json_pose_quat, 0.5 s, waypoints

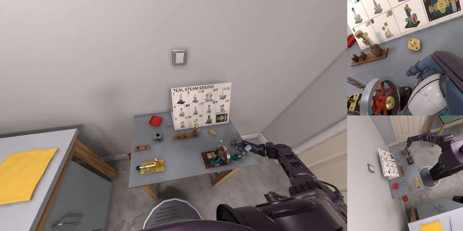R 354 -403 91, -7 91 -41, 94 -8 -33, 56, tips 13 -8 104, 13 85 105, 5 37 62, -8 33 56, -18 33 51. Base. Camera 128 -17 710, 65 -11 -75, -17 -99 0
{"arm": {"position": [0.354, -0.403, 0.091], "rotation": [0.459, -0.674, -0.501, -0.291], "gripper": 0.056, "thumb": [0.013, -0.008, 0.104], "index": [0.013, 0.085, 0.105], "middle": [0.005, 0.037, 0.062], "ring": [-0.008, 0.033, 0.056], "little": [-0.018, 0.033, 0.051]}, "base": [0.000, 0.000, 0.000]}

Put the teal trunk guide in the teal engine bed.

{"arm": {"position": [0.348, -0.409, 0.085], "rotation": [0.371, -0.771, -0.408, -0.319], "gripper": 0.026, "thumb": [0.014, 0.019, 0.106], "index": [0.014, 0.060, 0.108], "middle": [0.005, 0.037, 0.060], "ring": [-0.008, 0.034, 0.053], "little": [-0.018, 0.034, 0.048]}}
